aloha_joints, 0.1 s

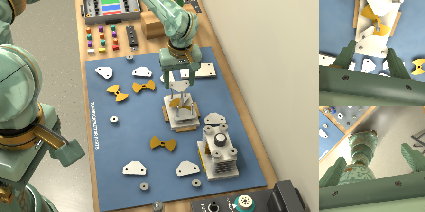R joints 137 47 -102 106 -101 126 -165, 385 -221 1308, 0 0 -100, 0 -100 0, 110. L joints 77 68 -91 98 107 -88 -5, 436 401 956, 0 0 -100, -89 -47 0, 61. Torso joints 409. Base. Camera 663 -512 1864, -20 65 -73, 95 30 0
[1.348, 1.181, -1.593, 1.705, 1.865, -1.542, -0.087, 0.56, 2.386, 0.813, -1.776, 1.845, -1.767, 2.208, -2.887, 1.00, 0.409, 0.000, 0.000, 0.000]

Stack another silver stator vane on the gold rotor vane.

[1.305, 1.163, -1.597, 1.677, 1.821, -1.487, -0.110, 0.46, 2.386, 0.814, -1.776, 1.845, -1.767, 2.208, -2.887, 1.00, 0.409, 0.000, 0.000, 0.000]
